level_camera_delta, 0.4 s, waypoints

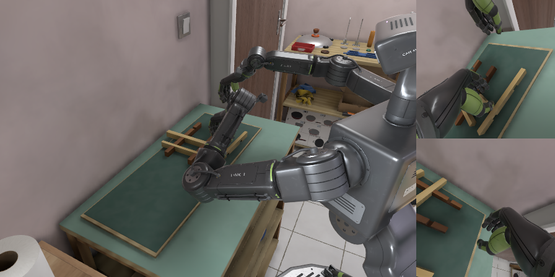R 79 585 1154, 0 100 -2, -82 1 57, 30, tips 16 25 124, 21 70 125, 4 70 125, -12 70 122, -27 72 110. L 60 637 968, 0 100 0, 55 0 -84, 29, tips 15 -25 124, 21 -69 125, 3 -69 125, -13 -69 121, -28 -71 110. Base. Camera 703, -1 56 83, 100 1 0

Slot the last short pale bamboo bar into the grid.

R500500500t500500500i500501500m500500500r500500500l500500500 L534502509499465500501t500500500m500500500r500501500l500500500 B500500500
